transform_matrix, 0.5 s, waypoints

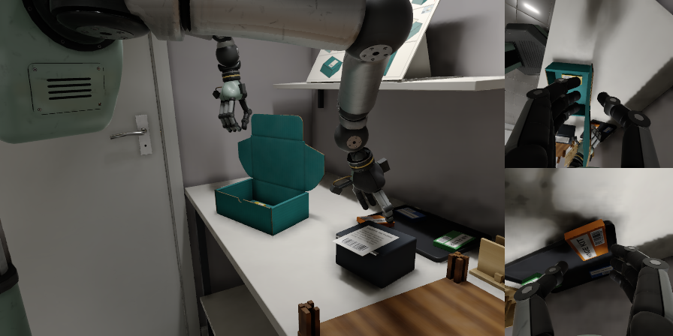R 683 -331 838, 43 -15 -89, 60 78 16, 65, tips 0 -42 145, 23 41 146, 0 41 146, -23 40 146. L 650 141 1037, 0 -13 -99, 100 -5 0, 25, tips 0 23 145, 23 -21 147, 0 -20 146, -23 -21 147. Base. Camera -128 -653 1186, 70 67 -26, 68 -73 -6
right matrix: -0.671 0.605 0.428 0.683 0.608 0.780 -0.149 -0.331 -0.424 0.161 -0.891 0.838; gripper: 0.065; thumb: 0.000 -0.042 0.145; index: 0.023 0.041 0.146; middle: 0.000 0.041 0.146; ring: -0.023 0.040 0.146
left matrix: 0.052 0.999 -0.005 0.650 0.990 -0.052 -0.130 0.141 -0.130 0.002 -0.991 1.037; gripper: 0.025; thumb: 0.000 0.023 0.145; index: 0.023 -0.021 0.147; middle: 0.000 -0.020 0.146; ring: -0.023 -0.021 0.147
base: 0.000 0.000 0.000

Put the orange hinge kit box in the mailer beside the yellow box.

right matrix: -0.671 0.604 0.430 0.683 0.607 0.780 -0.149 -0.328 -0.426 0.161 -0.890 0.817; gripper: 0.066; thumb: 0.000 -0.043 0.145; ring: -0.023 0.041 0.146
left matrix: 0.051 0.999 -0.005 0.650 0.990 -0.052 -0.130 0.141 -0.130 0.002 -0.991 1.037; gripper: 0.026; middle: 0.000 -0.021 0.146
